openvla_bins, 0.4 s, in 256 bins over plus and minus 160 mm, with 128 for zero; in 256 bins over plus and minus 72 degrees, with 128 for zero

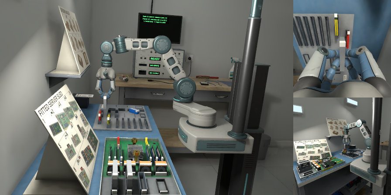R -227 -13 1470, -7 97 23, -77 -20 60, 19, tips 0 -18 156, 20 0 156, 0 20 157, -19 0 156. Base. Camera 486, 7 -97 -22

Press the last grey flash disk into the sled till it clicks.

157 148 47 127 128 128 6 128 128 128 128 128 128 128 128 128 128 128 128 128 128 128
